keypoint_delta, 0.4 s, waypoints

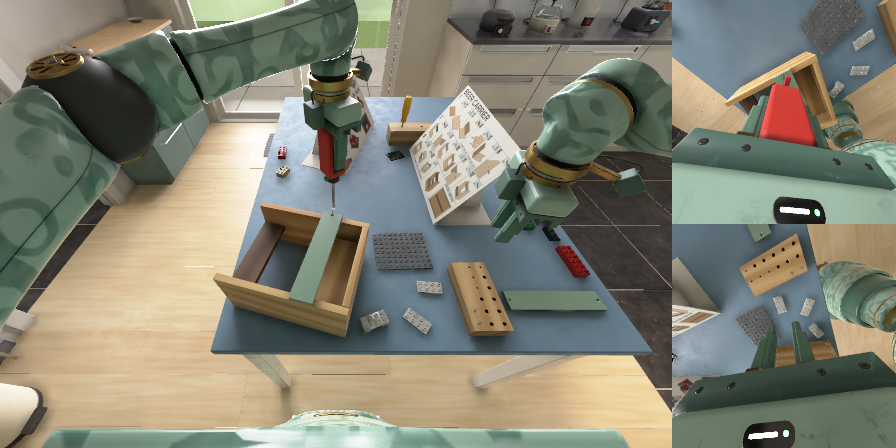R 285 339 272, 0 100 0, -19 0 -98, 22. L -7 300 426, 1 100 0, 57 0 -82, 42. Base. Head 0 50. Camera 632, 0 77 64, 100 0 0

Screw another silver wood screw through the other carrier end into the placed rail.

R500500500 L498507501495499508506499492 B500500500
